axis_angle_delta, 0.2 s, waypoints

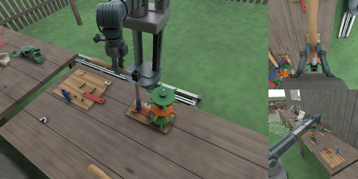R 758 317 1039, 0 -3 -100, -100 0 0, 21. Base. Camera 1124 645 1465, -53 -38 -76, -51 86 -7

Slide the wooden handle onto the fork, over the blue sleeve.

position: 0.0 0.0 -1.4; gripper: 0.0
base: 0.0 0.0 0.0
